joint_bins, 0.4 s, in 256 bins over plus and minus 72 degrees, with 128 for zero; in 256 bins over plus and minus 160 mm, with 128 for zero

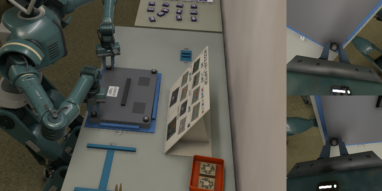R joints 71 52 -82 135 -104 93 165, 310 -166 47, 0 0 -100, 99 12 0, 26. L joints 93 53 -106 135 -99 79 -165, 308 176 46, 0 0 -100, -93 -38 0, 27. Torso joints 340. Base. Camera 658 -1420 1220, -8 76 -64, 99 12 2

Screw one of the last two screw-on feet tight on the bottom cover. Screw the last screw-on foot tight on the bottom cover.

130 128 130 129 131 130 128 97 130 128 130 129 131 130 129 98 128 128 128 128
